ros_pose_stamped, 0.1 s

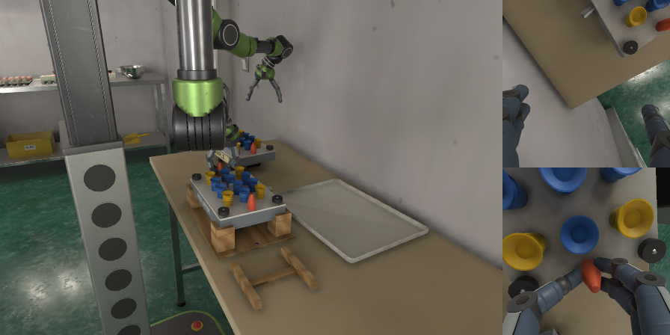R 247 55 116, -12 4 -99, -96 24 12, 9, tips 0 -11 142, 12 17 146, -12 13 145. L 646 448 241, 0 1 -100, -77 64 1, 126, tips 0 75 145, 12 -74 147, -12 -74 147. Base. Camera -155 -851 535, 45 80 -38, 87 -49 1
right_pose: {position: {x: 0.2471, y: 0.0552, z: 0.1164}, orientation: {x: 0.616, y: -0.785, z: -0.051, w: 0.034}}
right_gripper: {position: 0.0086}
right_thumb: {thumb_x: 0.0000, thumb_y: -0.0110, thumb_z: 0.1424}
right_index: {index_x: 0.0115, index_y: 0.0166, index_z: 0.1457}
right_middle: {middle_x: -0.0115, middle_y: 0.0128, middle_z: 0.1454}
left_pose: {position: {x: 0.6463, y: 0.4480, z: 0.2412}, orientation: {x: -0.423, y: 0.906, z: 0.003, w: 0.001}}
left_gripper: {position: 0.1261}
left_thumb: {thumb_x: 0.0000, thumb_y: 0.0752, thumb_z: 0.1454}
left_index: {index_x: 0.0115, index_y: -0.0741, index_z: 0.1465}
left_middle: {middle_x: -0.0115, middle_y: -0.0741, middle_z: 0.1465}
base: {forward: 0.0000, left: 0.0000, turn_left: 0.000}

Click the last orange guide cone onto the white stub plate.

right_pose: {position: {x: 0.2451, y: 0.0555, z: 0.1180}, orientation: {x: 0.616, y: -0.786, z: -0.049, w: 0.036}}
right_gripper: {position: 0.0000}
right_thumb: {thumb_x: 0.0000, thumb_y: 0.0224, thumb_z: 0.1197}
right_index: {index_x: 0.0115, index_y: -0.0165, index_z: 0.1297}
right_middle: {middle_x: -0.0115, middle_y: -0.0164, middle_z: 0.1298}
left_pose: {position: {x: 0.6473, y: 0.4491, z: 0.2404}, orientation: {x: -0.423, y: 0.906, z: 0.003, w: 0.000}}
base: {forward: 0.0002, left: 0.0002, turn_left: 0.000}
